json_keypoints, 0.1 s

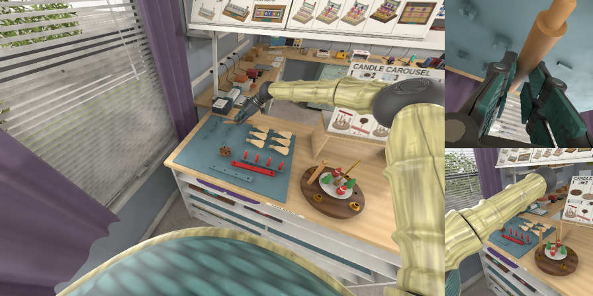R 857 226 117, -10 55 -83, -98 -19 -1, 17. Camera 125 30 659, 64 26 -72, 38 -93 0
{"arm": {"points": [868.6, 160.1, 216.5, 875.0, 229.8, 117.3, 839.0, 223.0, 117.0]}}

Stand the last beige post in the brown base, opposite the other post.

{"arm": {"points": [861.8, 120.7, 238.0, 858.4, 178.3, 131.9, 831.9, 169.9, 131.7]}}
